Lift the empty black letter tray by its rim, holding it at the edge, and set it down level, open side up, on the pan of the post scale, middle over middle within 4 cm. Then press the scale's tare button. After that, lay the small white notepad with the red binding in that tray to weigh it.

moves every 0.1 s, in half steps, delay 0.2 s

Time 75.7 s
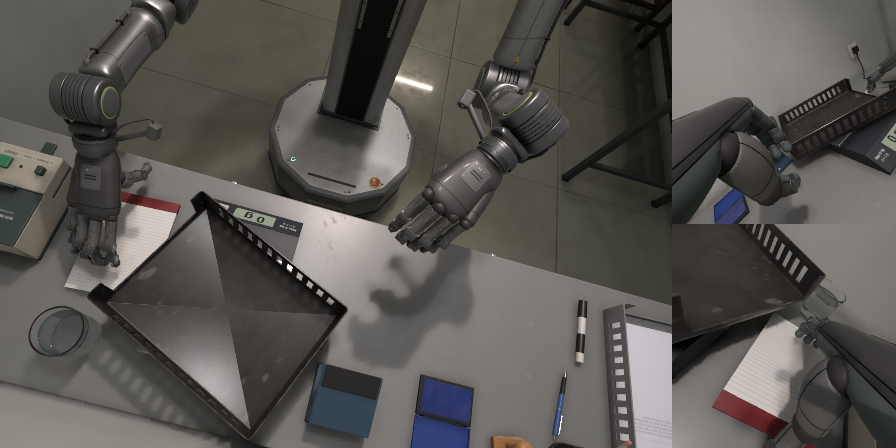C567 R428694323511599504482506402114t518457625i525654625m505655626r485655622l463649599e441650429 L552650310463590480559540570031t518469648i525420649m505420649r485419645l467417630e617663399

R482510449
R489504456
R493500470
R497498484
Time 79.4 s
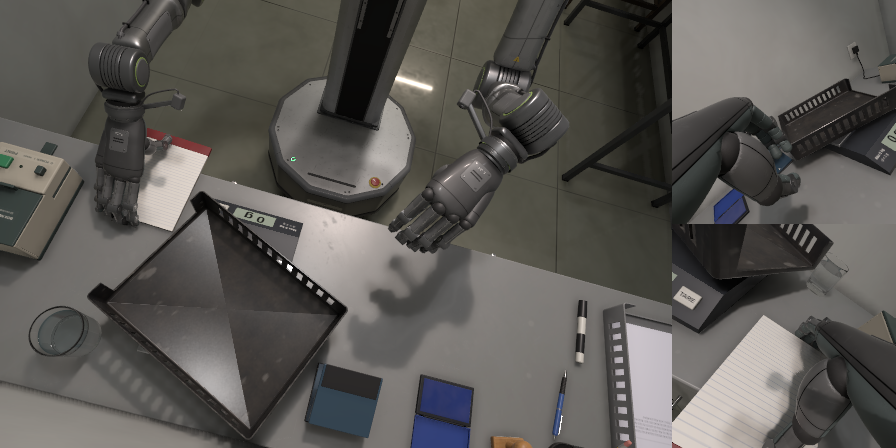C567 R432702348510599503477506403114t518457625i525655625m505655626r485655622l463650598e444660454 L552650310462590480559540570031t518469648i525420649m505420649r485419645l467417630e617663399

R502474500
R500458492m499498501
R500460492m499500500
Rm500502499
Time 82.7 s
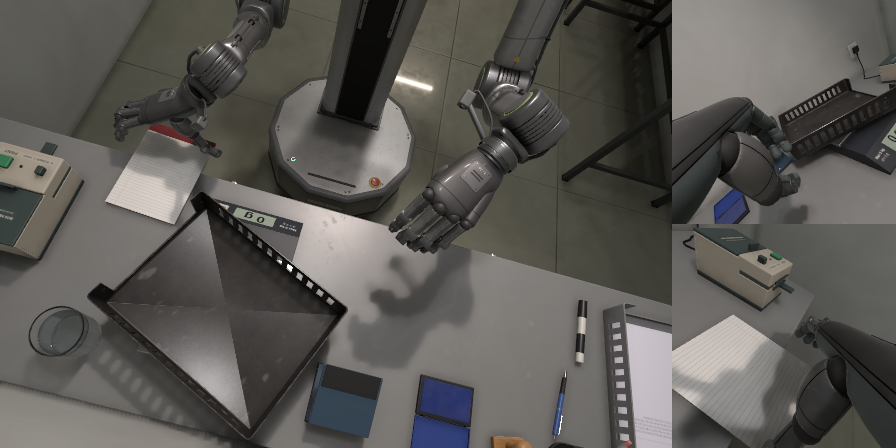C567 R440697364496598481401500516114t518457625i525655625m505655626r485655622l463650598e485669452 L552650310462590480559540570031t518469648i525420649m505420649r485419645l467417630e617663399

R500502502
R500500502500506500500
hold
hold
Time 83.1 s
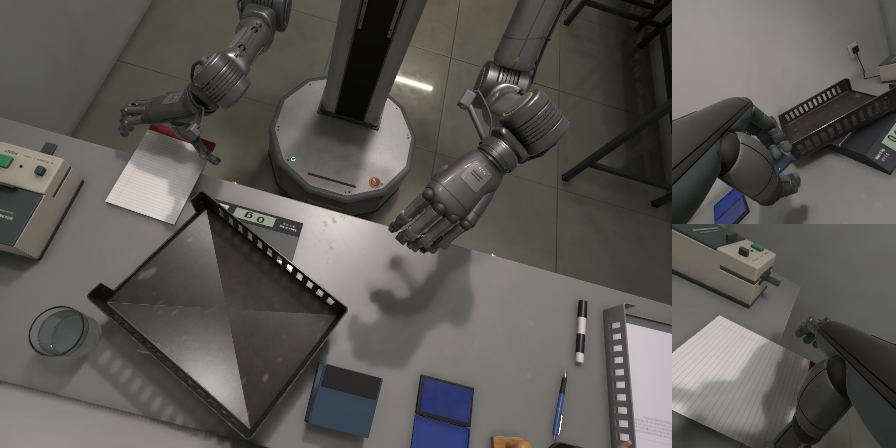C567 R440698364494598480404500529114t518457625i525655625m505655626r485655622l463650598e487669449 L552650310462590480559540570031t518469648i525420649m505420649r485419645l467417630e617663399

R500510502t500502502i500498502m500498502r500498502l501498503
R500520502t500506504i500494505m500495505r500495505l502495506
R500524502t500508509i500492508m500492508r500492508l502493508
R500518502t500511509i500490509m500490509r500490509l502492509
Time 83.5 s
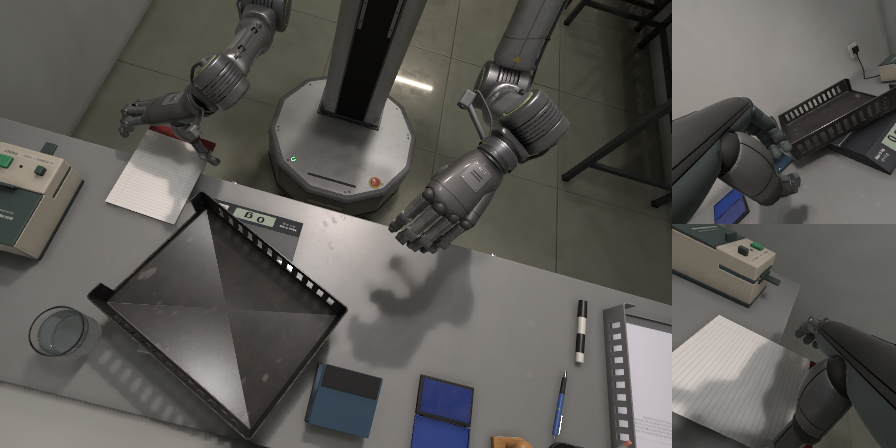C567 R439699364494598481404500530114t518458626i525653626m505654627r485654623l464648600e487669449 L552650310462590480559540570031t518469648i525420649m505420649r485419645l467417630e617663399

R500510502t500511508i500489509m500489509r500489509l502491509
Rt500510506i500489508m500489508r500489508l501491508
Rt500503504i500489508m500489508r500489508l501491508
Rt500494496i500498501m500495503l500495504
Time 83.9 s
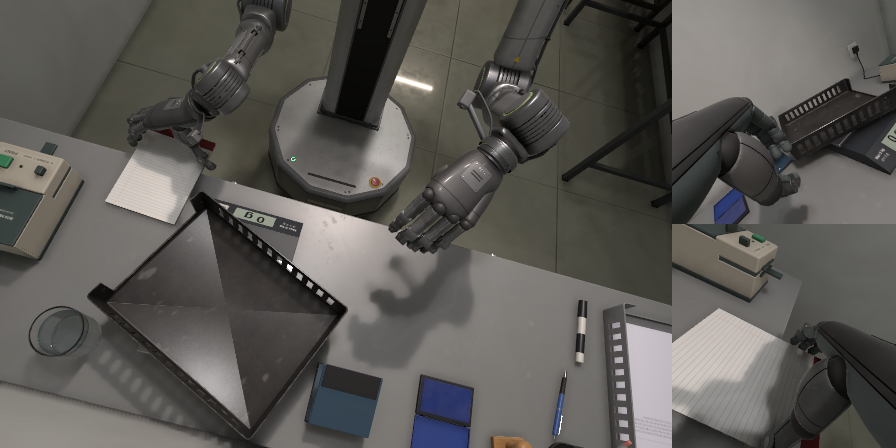C567 R439702364494598481404500529114t518470636i525640638m505641639r486641634l466637612e487669450 L552650310462590480559540570031t518469648i525420649m505420649r485419645l467417630e617663399

Rt500499498i500499499m500501498r500499500l500499501
Rt500509503i500498500m500502497r500501499
Rt500516508i500491504m500496501r500497501l500498501
Rt499510504i500493503m500496502r500498501
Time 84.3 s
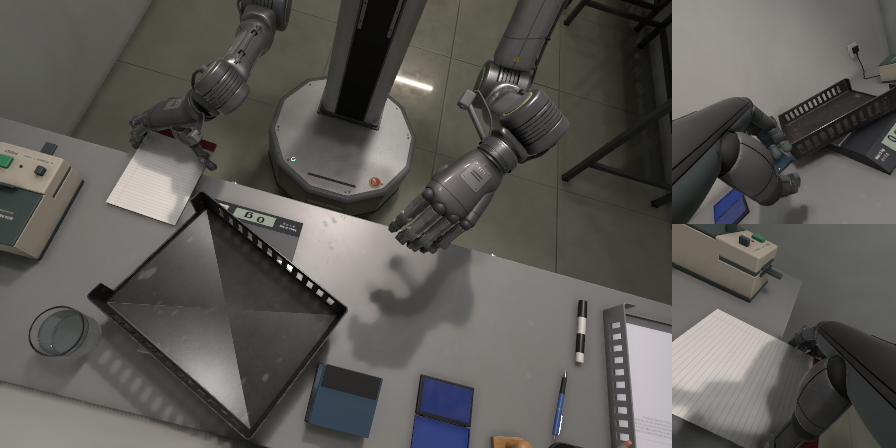C567 R439702364494598481404500529114t518467635i525636640m505636641r485635639l467632616e487669450 L552650310462590480559540570031t518469648i525420649m505420649r485419645l467417630e617663399

Rt499511503i500488505m500492503r500495502l500496503
Rt499512503i499487505m500492503l500496503
Rt499512504i499486506r500495502
R500498502t497512504m500492503r500494502
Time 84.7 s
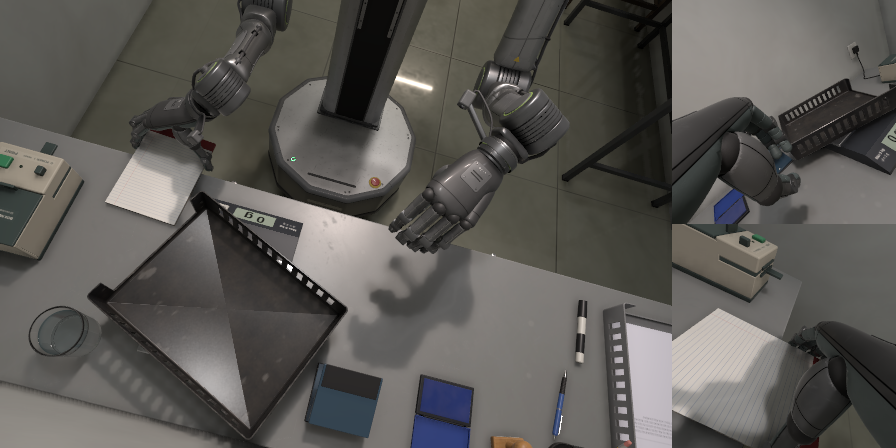C567 R439702364493598481404499529114t519474639i525636641m505635642r485635639l467629618e487669450 L552650310462590480559540570031t518469648i525420649m505420649r485419645l467417630e617663399

R500488502
R502478502498502500500t496512504i500485505r501494502l500499500
R502462502494502500500
R502450502490500502500
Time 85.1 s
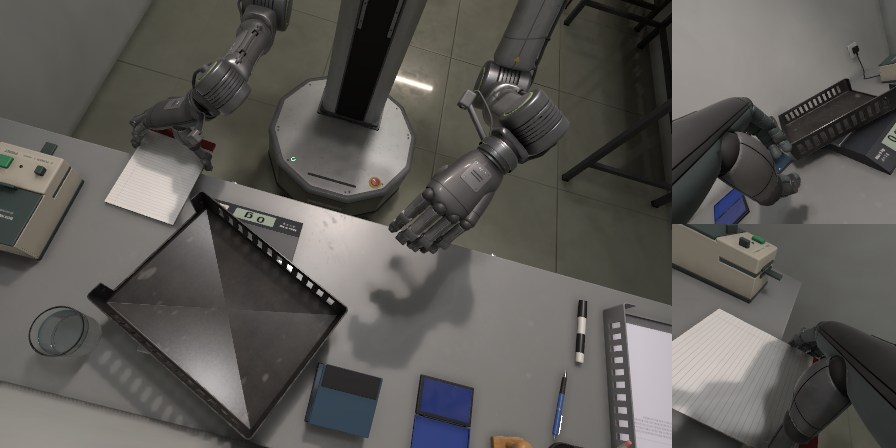C567 R439701364493598481404499529114t520474640i525636642m504635644r485635639l467627619e487669449 L552650310462590480559540570031t518469648i525420649m505420649r485419645l467417630e617663399

R500446504488500502500
R500448504486500504500
R500464504
R502480502
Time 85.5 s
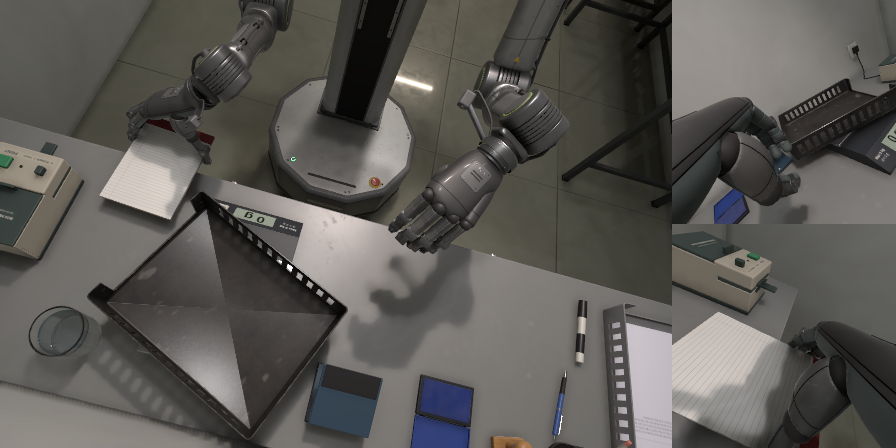C567 R439693364492597476405500530114t519474640i525635642m504635644r485635640l467628619e488669450 L552650310462590480559540570031t518469648i525420649m505420649r485419645l467417630e617663399

Rt496512504m501493501r501493502l499499501
hold
hold
R500476500494494500500
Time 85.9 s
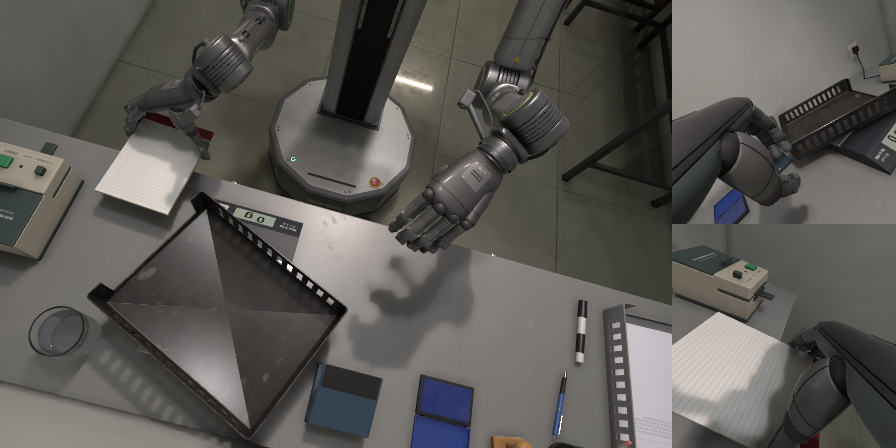C567 R440690364491596473405500530114t518473640i525635642m504635644r485634640l467628619e489669450 L552650310462590480559540570031t518469648i525420649m505420649r485419645l467417630e617663399

R500454498490488502500
R498430496486482502500
R498418492484478503500
R497410482484472503500
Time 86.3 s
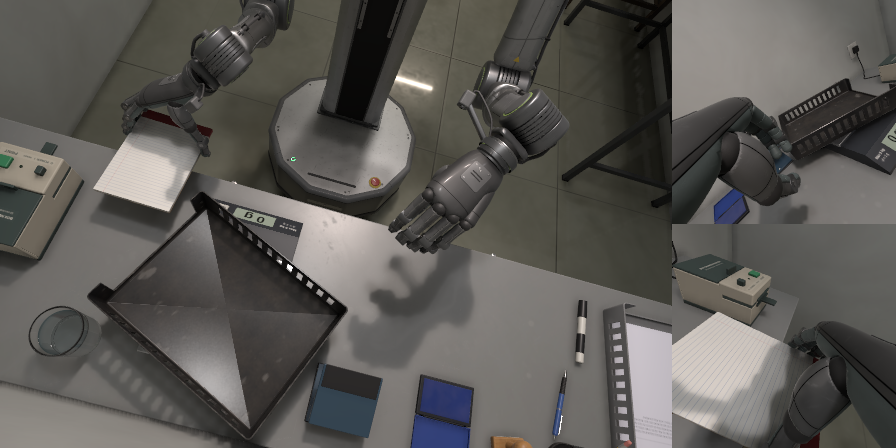C567 R440686364492595469403500526114t518473640i525635642m504634644r485634640l467628619e488669451 L552650310462590480559540570031t518469648i525420649m505420649r485419645l467417630e617663399

R497410472486466502500
R501422458490462502500
R502436446496460502500
R512452430502458502500t498512503m501494501
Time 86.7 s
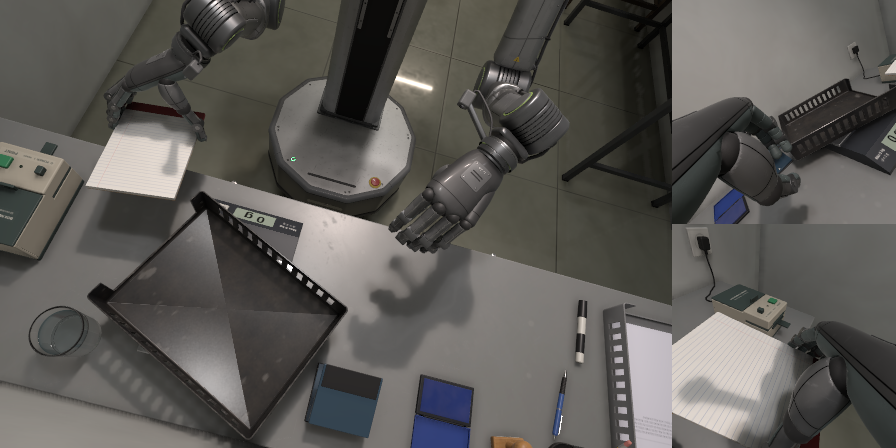C567 R439670359497592460400500508114t518473640i525635642m504634644r485634640l467628619e483669450 L552650310462590480559540570031t518469648i525420649m505420649r485419645l467417630e617663399

R519462417504458502500
R533474403506460504500
R542484393508462504500
R550490386510462506500t496510503r500492503l498499501
